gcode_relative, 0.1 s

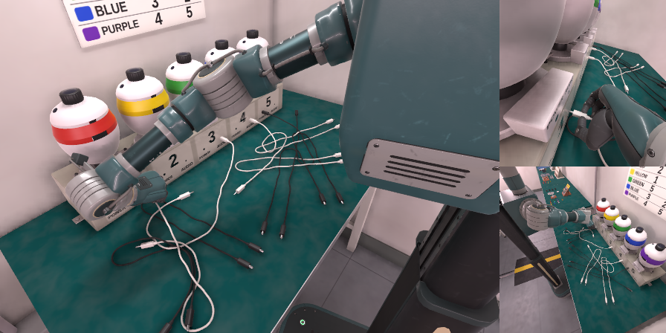R 565 -5 34, 37 -24 -90, -34 -93 10, 0, tips 18 35 106, 18 55 109, 7 46 62, -10 44 56, -22 42 51. Base. Camera 92 348 538, 34 -70 -62, -91 -41 -3

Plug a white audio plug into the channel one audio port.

G91 G1 X3.0 Y-0.6 Z0.3 A0.0 B0.0 C0.0 S0.0
M100 (thumb) 0.5 3.0 -3.0
M100 (index) 0.5 -2.5 -2.0
